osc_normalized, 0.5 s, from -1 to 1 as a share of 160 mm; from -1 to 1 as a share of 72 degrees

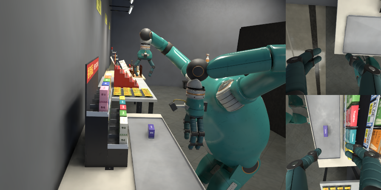R 399 -252 1120, 0 0 -100, 100 0 0, 62, tips 0 -40 145, 12 39 147, -12 38 147. L 303 437 992, 0 0 -100, 1 -100 0, 62, tips 0 40 145, 12 -39 146, -12 -39 146. Base. Camera 550 1127 1293, -11 -97 -21, -99 10 6

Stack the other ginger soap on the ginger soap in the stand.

done
